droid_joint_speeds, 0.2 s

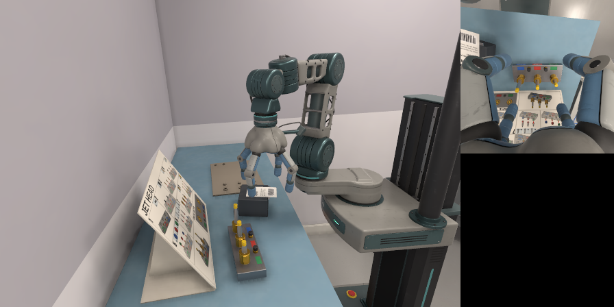R joints 8 -49 -18 118 1 80 -10, 410 133 242, 1 0 -100, 65 76 0, 119, tips 0 -69 158, 69 0 157, 0 69 158, -69 0 157. Torso joints 594. Base. Camera 521 764 568, -2 -94 -35, -100 5 -6

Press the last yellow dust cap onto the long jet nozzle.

done
